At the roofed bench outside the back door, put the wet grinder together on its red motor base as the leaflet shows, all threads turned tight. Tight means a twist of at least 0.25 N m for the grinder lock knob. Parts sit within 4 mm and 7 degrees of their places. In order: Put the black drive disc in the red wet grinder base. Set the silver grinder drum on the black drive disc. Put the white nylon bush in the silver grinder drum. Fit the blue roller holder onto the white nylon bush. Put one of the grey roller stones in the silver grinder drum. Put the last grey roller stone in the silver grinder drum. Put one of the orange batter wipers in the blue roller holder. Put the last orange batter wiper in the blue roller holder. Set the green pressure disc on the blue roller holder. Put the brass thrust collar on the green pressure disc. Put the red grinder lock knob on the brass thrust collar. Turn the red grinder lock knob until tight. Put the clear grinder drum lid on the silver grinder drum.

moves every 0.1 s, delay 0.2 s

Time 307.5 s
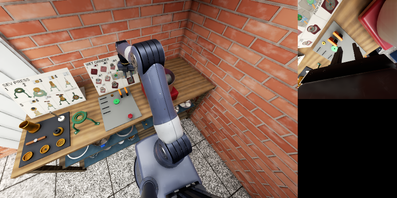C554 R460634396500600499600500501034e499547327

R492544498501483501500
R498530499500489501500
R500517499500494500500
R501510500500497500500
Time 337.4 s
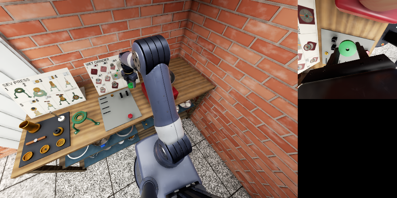C554 R470639385500600501583500444053e505540320

R552465511
R556472512500499499500
R559489512500499499500
R559505512500498499500
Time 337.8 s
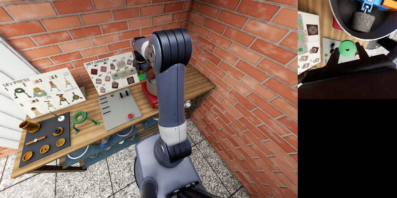C554 R489624389500600501584501446053e517534315

R550518511
R539524508
R525521505
R516515502500499500500
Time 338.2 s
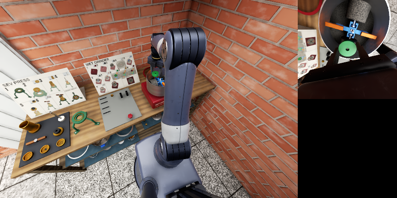C554 R516623395501600500585500448053e525534317

R508509501
R504504500
R502501500
hold
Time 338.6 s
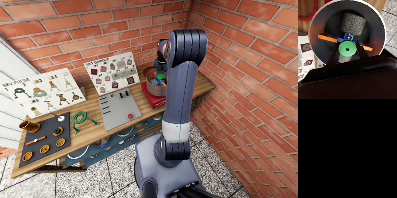C554 R524629397501600500586499449053e527536321

hold
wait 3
R499500499
hold
hold
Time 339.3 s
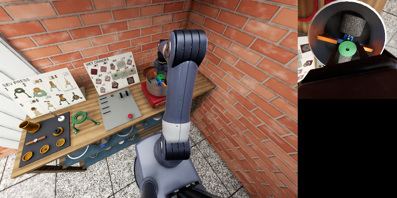C554 R524630397501600500586499448053e528536321

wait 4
R500501499
R500503499
R501504500
R501505500
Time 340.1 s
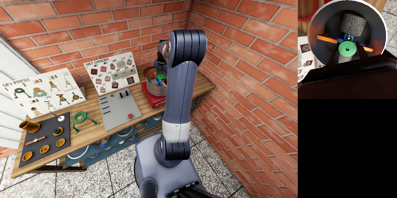C554 R524631397501600500586499448053e527537321

R501505500
R501505500
R501505499
R500505499
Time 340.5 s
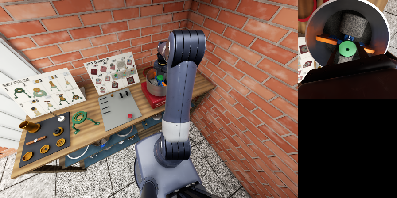C554 R524633398501600500586499448053e527537322

R500505499
R500505499
R500505499
R500505500
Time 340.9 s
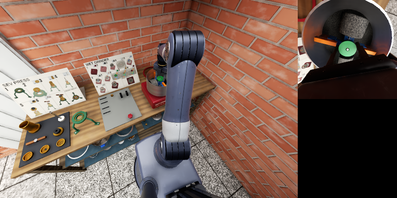C554 R524636398501600500586499449053e527538323

R501505500
R501505499
R500505499
R500504499
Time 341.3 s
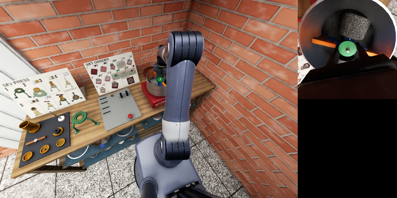C554 R524638398501600500586499449053e527539324

R500503499
hold
hold
R501501499499500500510
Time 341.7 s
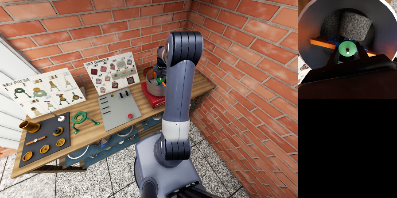C554 R524640398501600500586500449053e527539325

R501501499499500500507
hold
hold
R499498500
R498490500
